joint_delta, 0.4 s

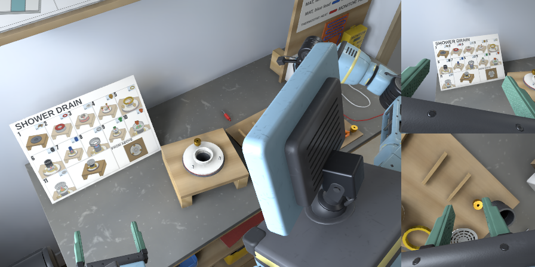R joints 127 70 -90 89 -94 92 -27, 534 -496 981, 14 -8 -99, 71 -69 15, 42. L joints 35 47 47 143 -102 71 -7, 414 373 1180, 93 -36 -7, -36 -88 -29, 110. Torso joints 388. Base. Camera 18 448 1910, 49 -43 -76, -67 -74 -1

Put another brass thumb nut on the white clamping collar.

R460499492382531510249500 B500500500
